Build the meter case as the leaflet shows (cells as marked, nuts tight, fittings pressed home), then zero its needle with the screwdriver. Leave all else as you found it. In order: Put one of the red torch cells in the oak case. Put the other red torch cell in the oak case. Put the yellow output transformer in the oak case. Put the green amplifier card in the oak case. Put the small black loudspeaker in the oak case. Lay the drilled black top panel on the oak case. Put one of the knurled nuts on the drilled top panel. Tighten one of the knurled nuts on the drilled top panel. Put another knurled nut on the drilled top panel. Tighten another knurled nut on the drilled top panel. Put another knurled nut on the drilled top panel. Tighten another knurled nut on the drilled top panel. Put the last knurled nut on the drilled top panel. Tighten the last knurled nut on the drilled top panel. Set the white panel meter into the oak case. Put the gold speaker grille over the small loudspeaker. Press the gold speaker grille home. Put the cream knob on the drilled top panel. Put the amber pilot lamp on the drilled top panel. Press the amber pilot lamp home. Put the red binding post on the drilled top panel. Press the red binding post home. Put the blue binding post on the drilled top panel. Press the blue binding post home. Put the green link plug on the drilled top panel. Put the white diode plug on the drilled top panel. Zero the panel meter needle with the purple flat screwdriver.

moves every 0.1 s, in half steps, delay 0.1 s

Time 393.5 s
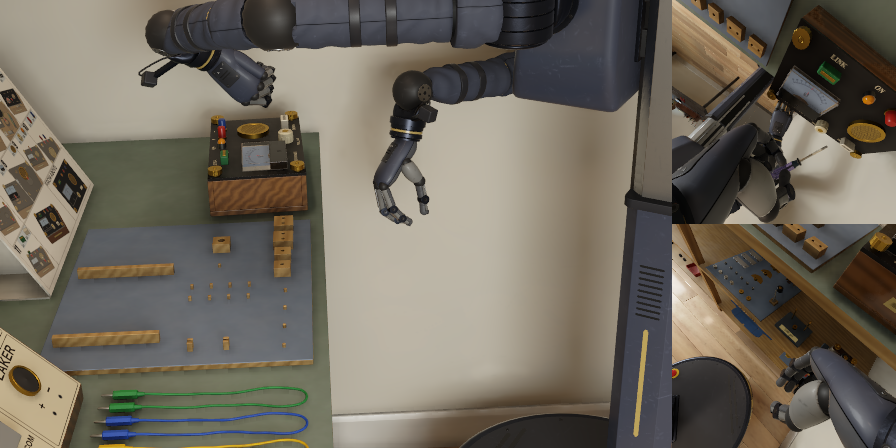C526 R534720712543589488413537467020t515529625i521564625m504564625r488565622l473567609e600669772 L467654720550522584449429549000t517465607i519445608m506455563r490457556l478458551e479602633

R580576517497510500500 L486494512510518533500
R585570518504516501500 L487494513510518533500
R588566520509522502500 L490494513509518530500
R591562520510524500500 L489494511509518530500
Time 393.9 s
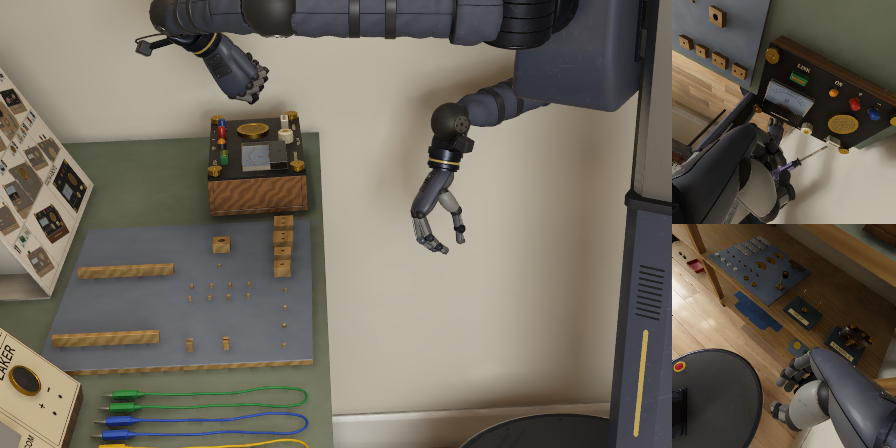C526 R551736716542589483411537473020t515529625i521564625m504564625r488565622l473567609e619670774 L464653723554528579475416548000t517465607i519445608m506455563r490457556l478458551e479598634

R591560523510524500500 L489494511510518533500
R593556524510524500500 L487496513508518532500
R594554525510524500500 L486498512507520531500
R596552527510524500500 L486500512507522531500
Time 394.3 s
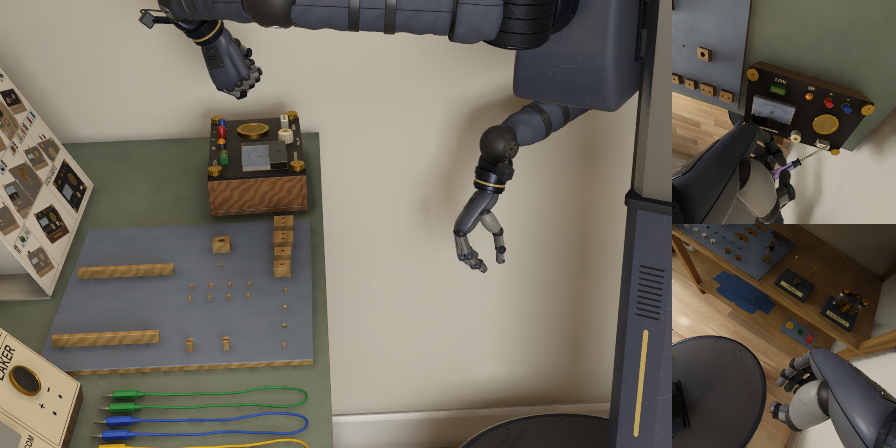C526 R574751721539590482408538494020t515529625i521564625m504564625r488565622l473567609e643668772 L462652725558537572505410543000t517465607i519445608m506455563r490457556l478458551e480594636

R597550528512524501500 L489500511507522531500
R597550525512524501500 L490500513507522531500
R597550525510524500500 L489500511507522531500e502484507
R596552527511524499500 L489502511504522531500e503482510
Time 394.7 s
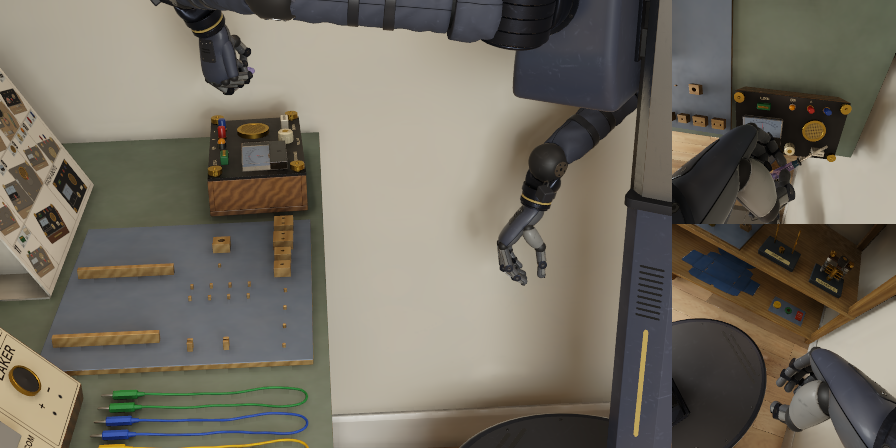C526 R592760727535592482408537511020t515529625i521564625m504564625r488565622l473567609e656665769 L459652727560546565529411536000t517465607i519445608m506455563r490457556l478458551e480593637

R596550527511524499500 L489504514502524530500e503488512
R596550527510524500500 L489504514503524528500e502490514
R594550525512522501500 L487504513503524528500e503492510
R585544521510520500500 L489504511502524530500
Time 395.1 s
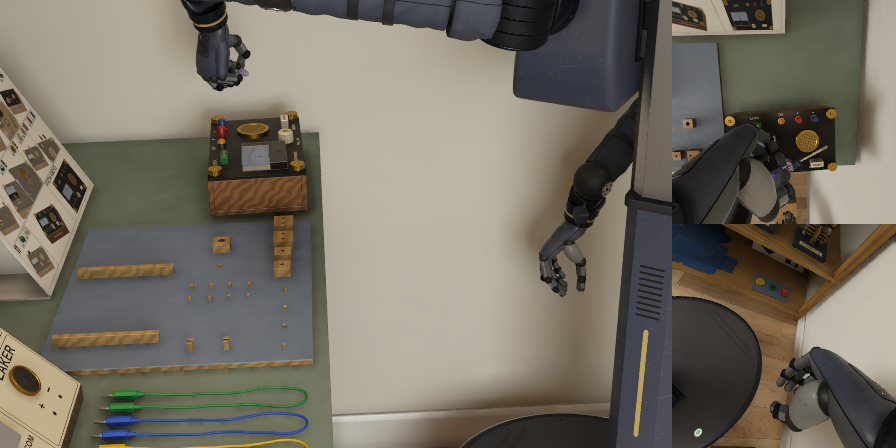C526 R615773733532593483412536533020t515529625i521564625m504564625r488565622l473567609e671660759 L456654730559559555556421524000t517465607i519445608m506455563r490457556l478458551e481589640

R570536517507518501500 L490508513502524530500
R541522512506510499500 L490508513501524528500
R515508504503504500500e503500492 L489510514499526527500
Re498500503 L489510514499526527500
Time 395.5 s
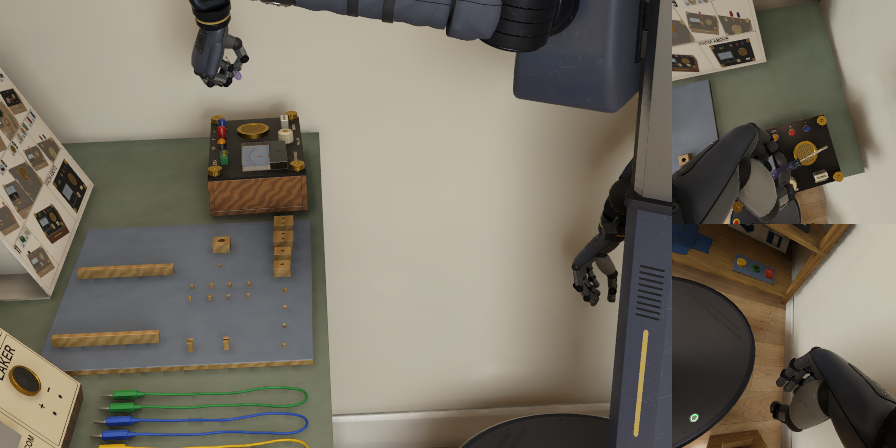C526 R627779737530594485416534543020t515529625i521564625m504564625r488565622l473567609e675659753 L454656732555571545575435511000t517465607i519445608m506455563r490457556l478458551e481588642

L487512513499526527500
L490512513498526529500
L491512511496526528500
L492512514498526526500
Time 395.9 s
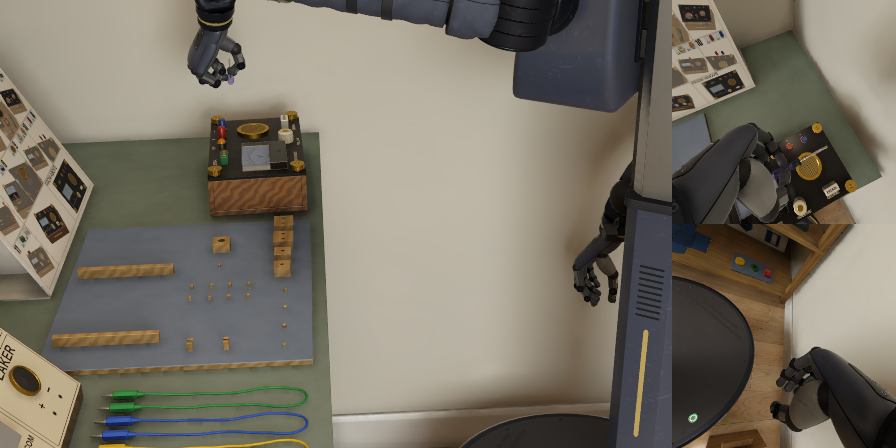C526 R627779736530594484416534543020t515529625i521564625m504564625r488565622l473567609e675659753 L451659735547582533588452496000t517465607i519445608m506455563r490457556l478458551e481588645

L489514514496528525500
L490518513495528526500
L491516511495526526500
L494516511495526526500
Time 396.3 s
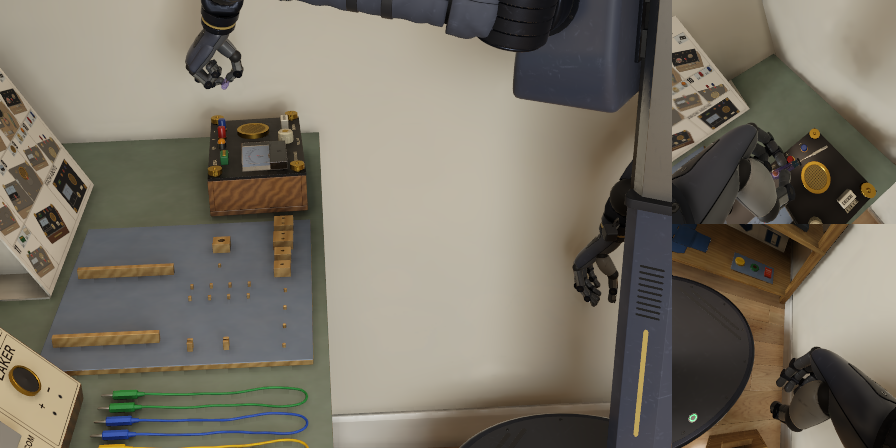C526 R627779736530594484416534543020t515529625i521564625m504564625r488565622l473567609e675659753 L449662737537590523592467480000t517465607i519445608m506455563r490457556l478458551e482588648

L493516512495528526500
L493520512493528525500
L492522514490526525500
L492524514490526525500
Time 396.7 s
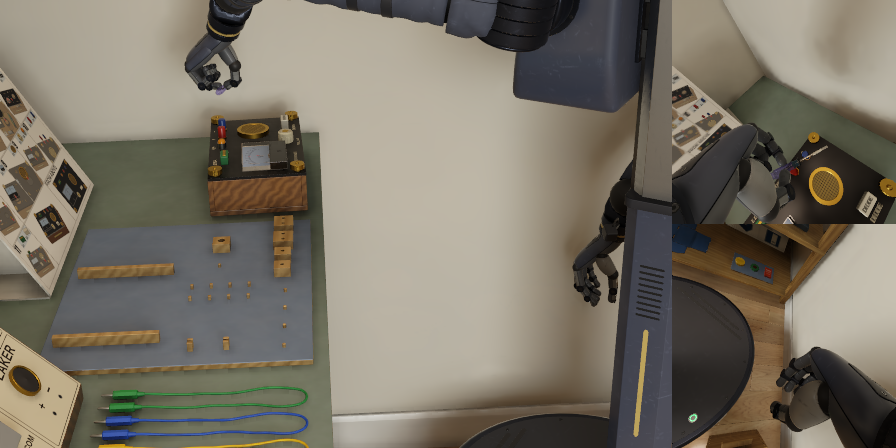C526 R627779736530594485416534543020t515529625i521564625m504564625r488565622l473567609e675659753 L447666739523597512591483462000t517465607i519445608m506455563r490457556l478458551e482589651

L490526513492528524500
L490528513492528524500
L490526513492524524500e501524516
L495516509496514515500e499518507
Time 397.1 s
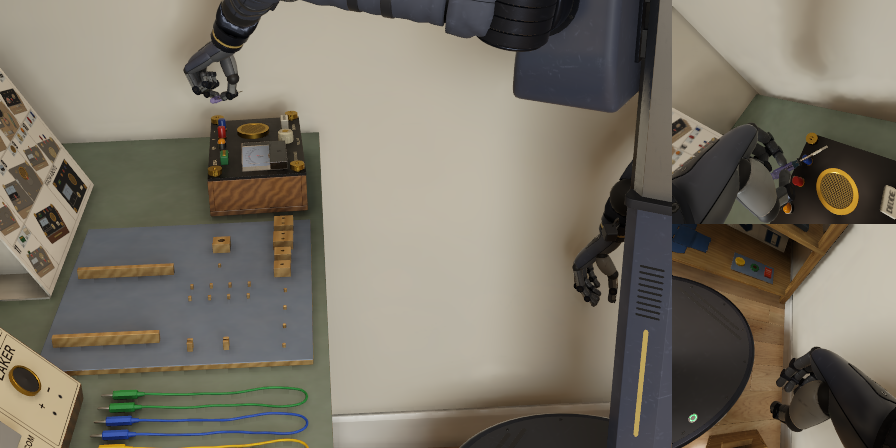C526 R627779736530594485416534543020t515529625i521564625m504564625r488565622l473567609e675659753 L444672742506600502583496445000t517465607i519444608m506455563r490457556l478458551e483591656

L498506503
hold
L500498500500500500500
L500500500
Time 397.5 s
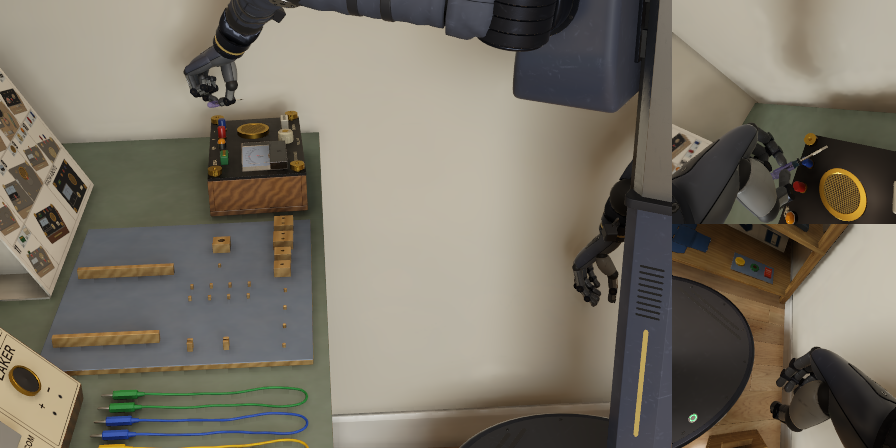C526 R627779736530594485416534543020t515529625i521564625m504564625r488565622l473567609e675659753 L443674743500600500580500440000t517465607i519444608m506455563r490457556l478458551e483593657

hold
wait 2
B504500502
B515500507
B530500515
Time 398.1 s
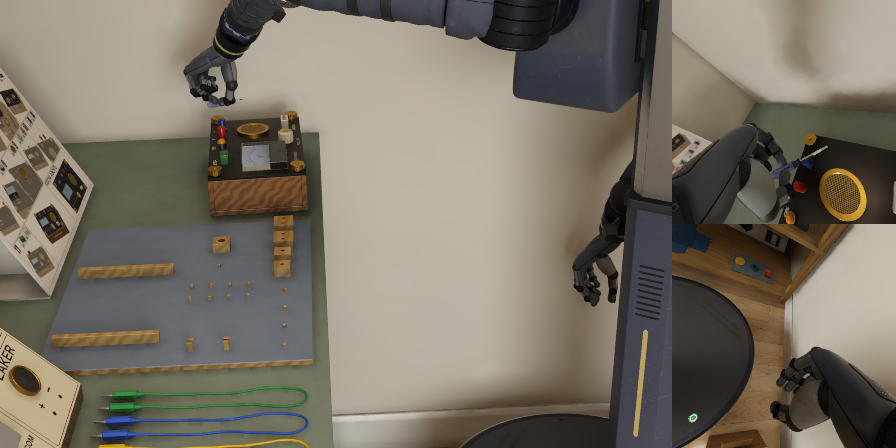C526 R626779737530594485416533543020t515529625i521564625m504564625r488565622l473567609e672659755 L442673743500600500580500440000t517465607i519445608m506455563r490457556l478458551e481593657

B544501523
L490508503t501492496 B553501528
L493506499 B555502528
L500500497 B551501526
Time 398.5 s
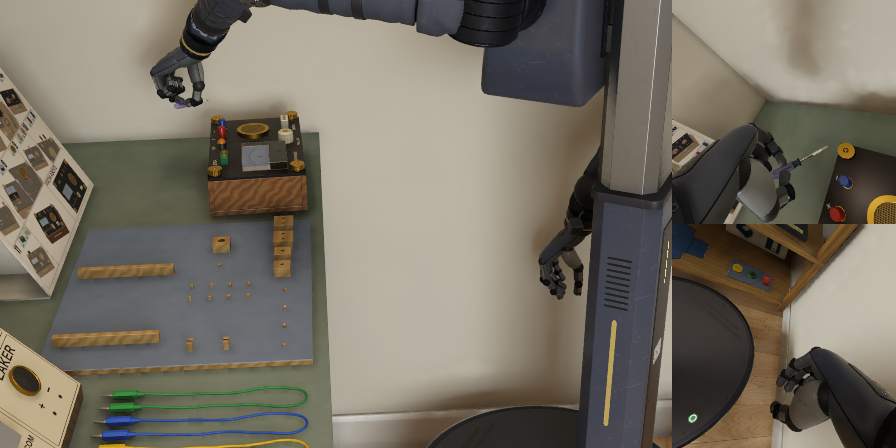C526 R604779748531594486414534538020t515529625i521564625m504564625r488565622l473567609e648659770 L420674742500600500584500445000t517465607i519445608m506455563r490457556l478458551e464593658

B543501520
B530501513
L504496501 B514500507
hold
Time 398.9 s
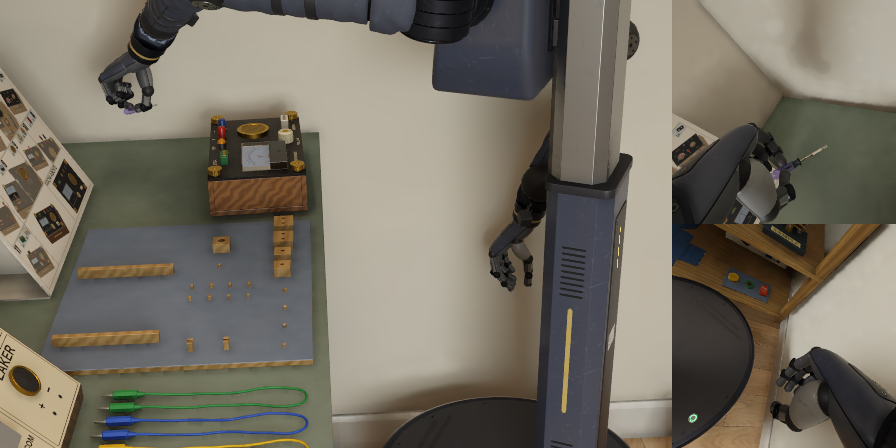C526 R587779756532594488412534533020t515529625i521564625m504564625r488565622l473567609e633659778 L403674739500600500587499450000t517465607i519445608m506455563r490457556l478458551e454593659

L510492497
hold
hold
hold
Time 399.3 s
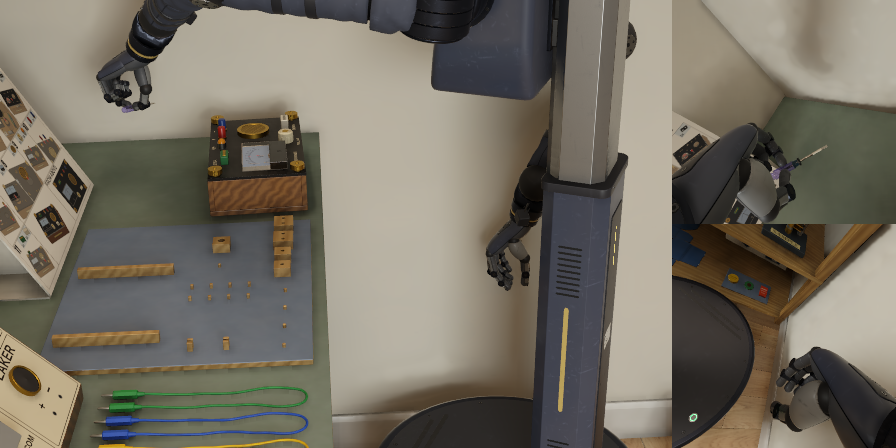C526 R587779756531594488412533533020t515529625i521564625m504564625r488565622l473567609e632659779 L404673739500600500587500450000t517465607i519445608m506455563r490457556l478458551e454593659

hold
hold
L499526502
L492558504
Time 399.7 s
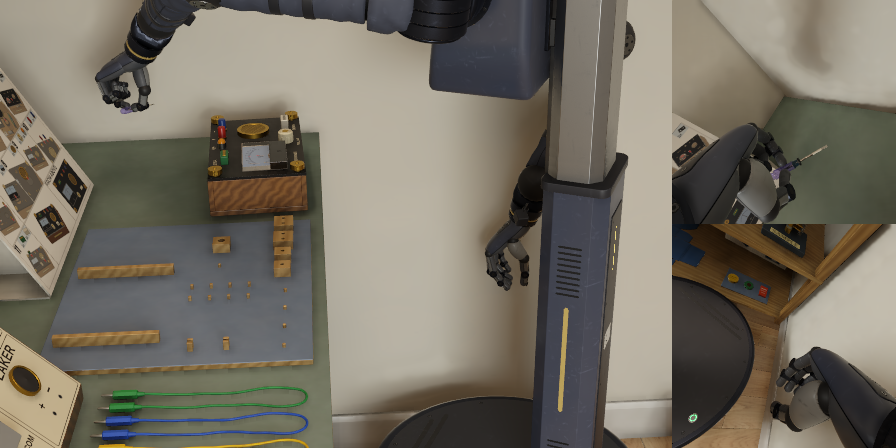C526 R586779756532594488412534533020t515529625i521564625m504564625r488565622l473567609e632659779 L403674739500600500587500450000t517465607i519445608m506455563r490457556l478458551e454593659

L490584503
L490590503
L496592502e508576516
L500584500
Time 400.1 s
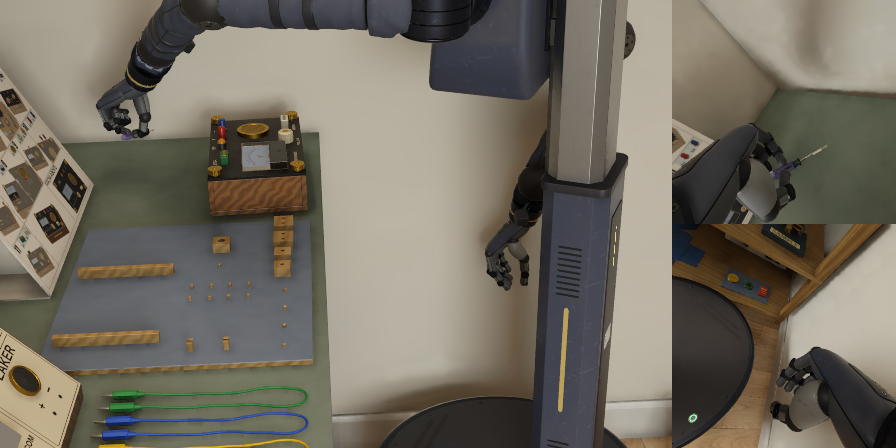C526 R586779756532594488412534533020t515529625i521564625m504564625r488565622l473567609e632659779 L401692740500600499587499450000t517465607i519445608m506455563r490457556l478458551e455608664

L501560498
L500534500
L499520502
L500520500e506522499
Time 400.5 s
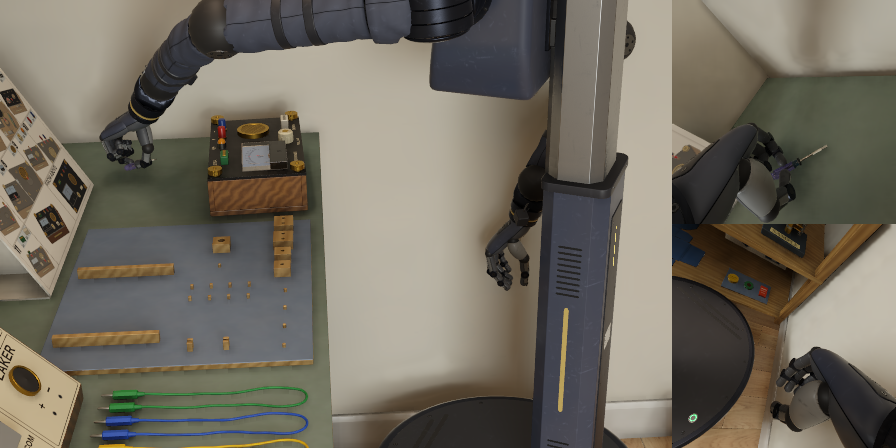C526 R586779756532594488412534533020t515529625i521564625m504564625r488565622l473567609e632659779 L401703740500600500587500450000t517465607i519445608m506455563r490457556l478458551e456615666

L500518500e504526498
L500518497e504522498
L498510499e503512500
hold
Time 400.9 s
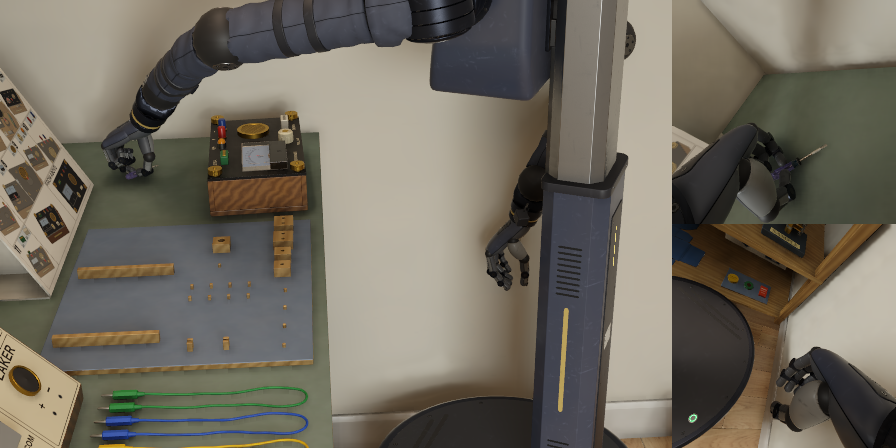C526 R586779756532594488412534533020t515529625i521564625m504564625r488565622l473567609e632659779 L401707740500600500587500450000t518465607i519445608m506455563r490457556l478458551e457620666

hold
hold
Lt500496498i501504497
Lt500500501i500501500
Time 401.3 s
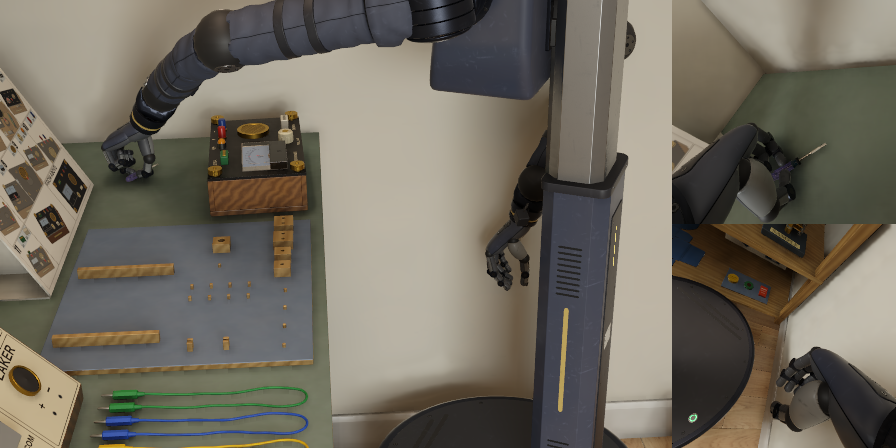C526 R586779756531594488412534533020t515529625i521564625m504564625r488565622l473567609e632659779 L401707740500600500587500450000t517465607i519445608m506455563r490457556l478458551e457620666

Lt500502500i500498500
Lt500503500i499497500
Lt500505501i499496500
Lt500507501i499491500m500501503r500501502l500501501
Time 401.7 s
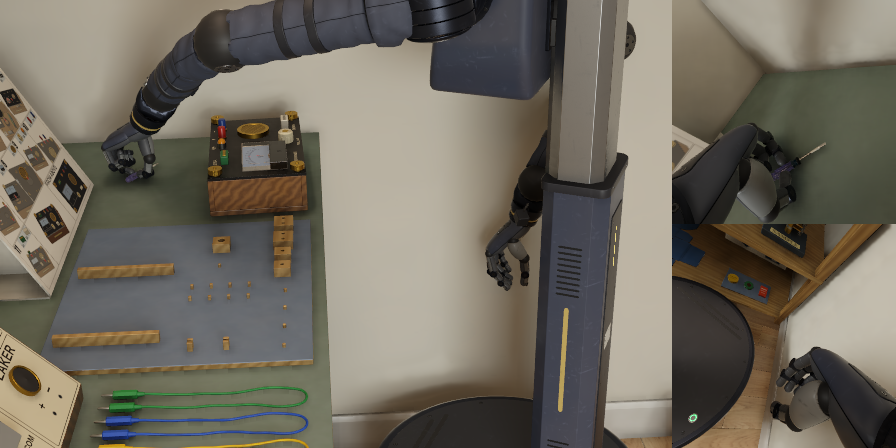C526 R586779756531594488412534533020t515529625i521564625m504564625r488565622l473567609e632659779 L401707740500600500587500450004t517467607i518442608m506455563r490457556l478458551e457620666

Lt500504500m500501506r500500504l501503503
Lt500502499r500501504l501502505
Lm500500506r500503504l501501503
Lm500501505r500502504l500500502
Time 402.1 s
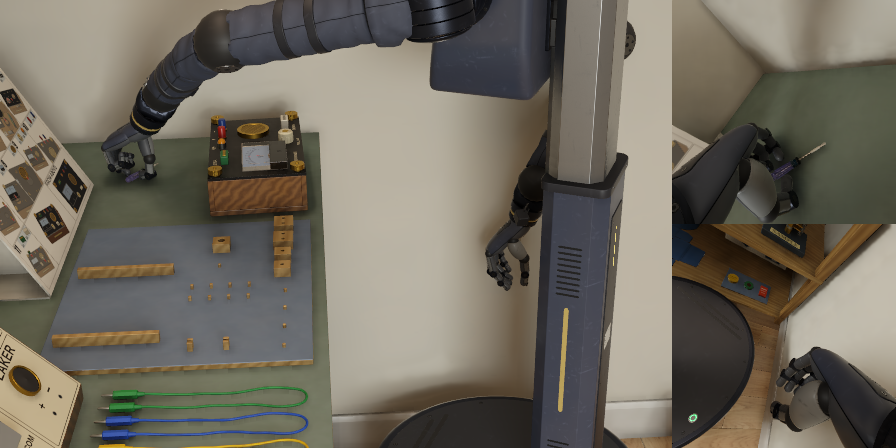C526 R586779756532594488412534533020t515529625i521564625m504564625r488565622l473567609e632659779 L401707740500600500587500450012t517472607i518434608m506456569r490458561l479461555e457620666

Lm500501505r500501504l500500502
Lr500500504
L500486500r500500502
L503462500r500500502l501500502
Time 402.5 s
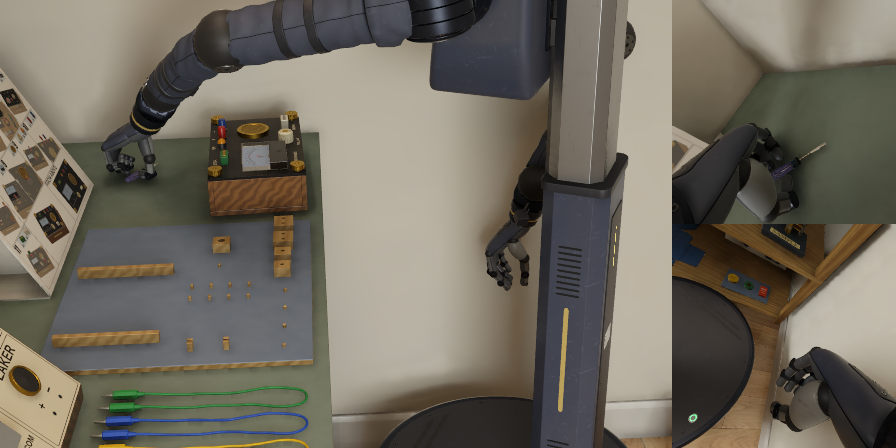C526 R586779756532594488412534533020t515529625i521564625m504564625r488565622l473567609e632659779 L401707740500600500587500450012t517472607i518434608m506457574r490460565l478461557e457620666

L505440496
L511430493
L517420488l500500501
L525410481l500500501
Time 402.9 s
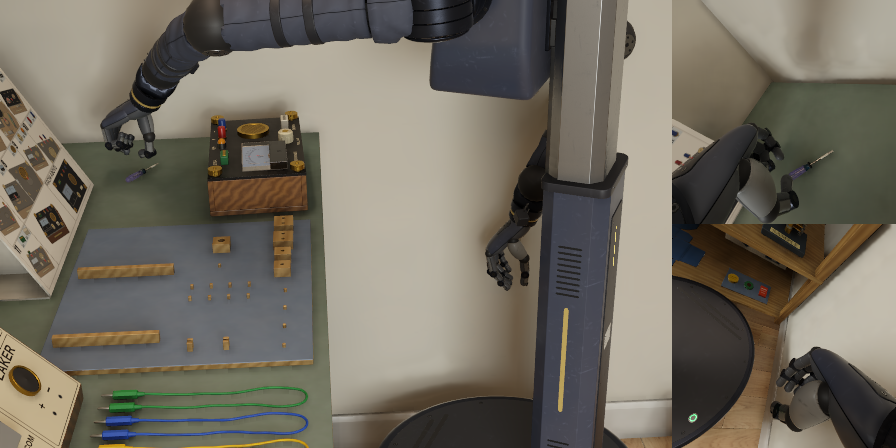C526 R586779756532594488412534533020t515529625i521564625m504564625r488565622l473567609e632659779 L403694739500600500587500450012t517472607i518434608m506457574r490460566l479461559e454612662

L530408478
L533416477
L529432479
L522450484
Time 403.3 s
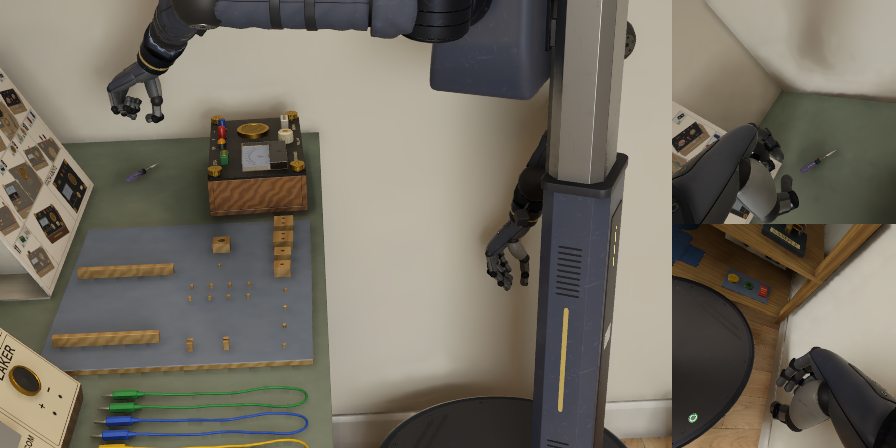C526 R586779756531594488412534533020t515529625i521564625m504564625r488565622l473567609e632659779 L410674734499600500587501450012t517472607i518434608m506457574r490460566l479461559e452596649

L512468491
L505486496
hold
L500502500
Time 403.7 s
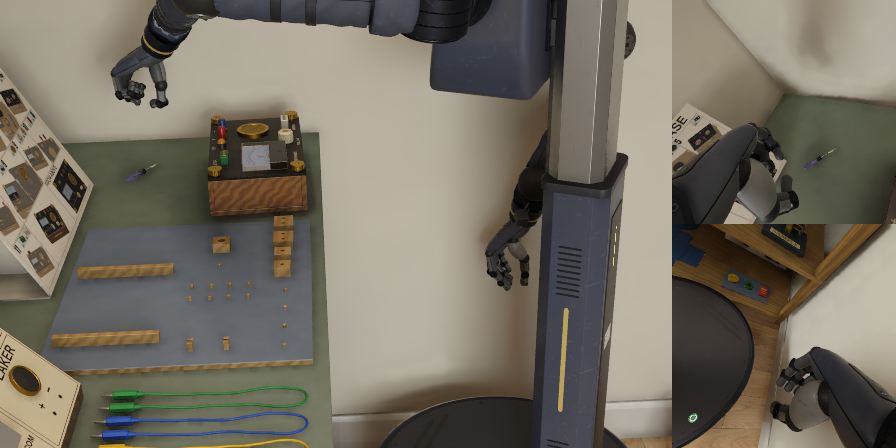C526 R586779756532594488412534533020t515529625i521564625m504564625r488565622l473567609e632659779 L412670733500600500587500450012t517472607i518434608m506457574r490460566l479461559e453594647

hold
hold
hold
hold
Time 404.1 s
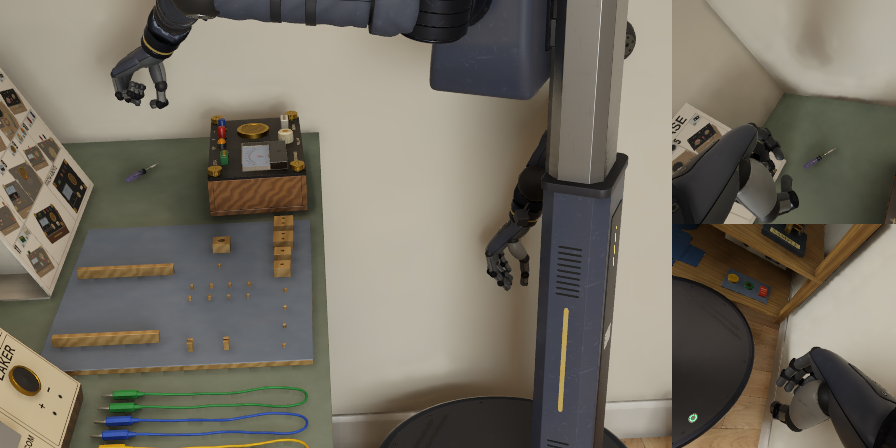C526 R586779756532594488412534533020t515529625i521564625m504564625r488565622l473567609e632659779 L411670733500600500587500450012t517472607i518434608m506457574r490460566l479461559e453594647

hold
hold
hold
hold
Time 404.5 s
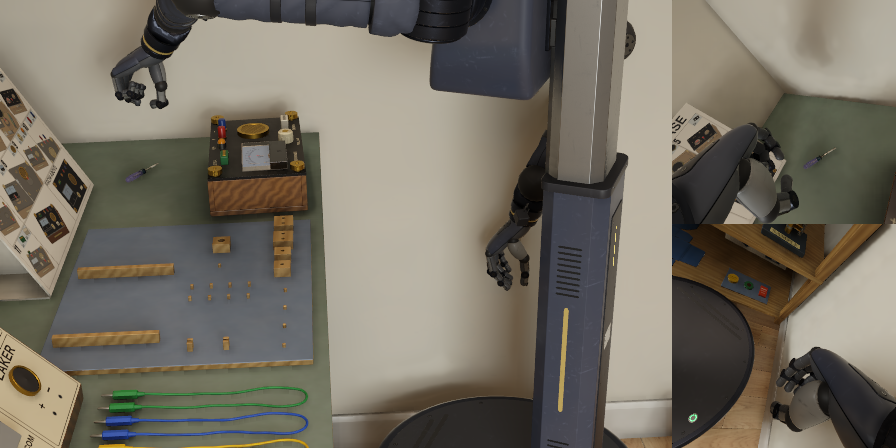C526 R586779756532594488412534533020t515529625i521564625m504564625r488565622l473567609e632659779 L411670733500600500587500450012t517472607i518434608m506457574r490460566l479461559e453594647

done
